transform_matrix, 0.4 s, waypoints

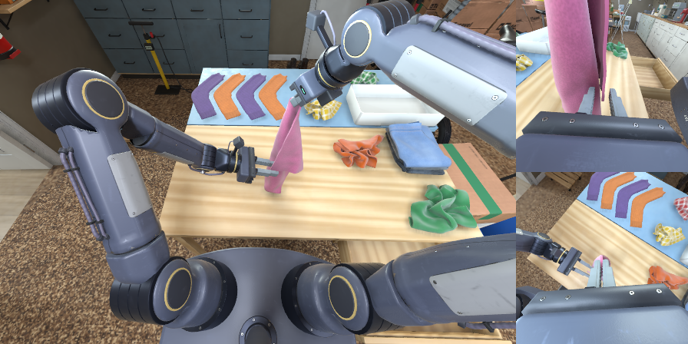R 456 -80 1207, 44 31 -84, 63 -77 5, 3. L 417 -38 965, 8 -94 -34, -100 -9 0, 26. Base. Camera 42 2 1528, 54 2 -84, 3 -100 0
right matrix: 0.633 0.634 0.444 0.456 0.552 -0.772 0.314 -0.080 0.542 0.047 -0.839 1.207; gripper: 0.003
left matrix: 0.030 -0.996 0.081 0.417 -0.343 -0.086 -0.935 -0.038 0.939 0.001 -0.345 0.965; gripper: 0.026
base: 0.000 0.000 0.000

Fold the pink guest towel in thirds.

right matrix: 0.634 0.633 0.445 0.456 0.551 -0.773 0.313 -0.079 0.543 0.047 -0.839 1.207; gripper: 0.000
left matrix: 0.030 -0.996 0.082 0.417 -0.343 -0.087 -0.935 -0.037 0.939 0.000 -0.344 0.964; gripper: 0.000
base: 0.000 0.001 0.001
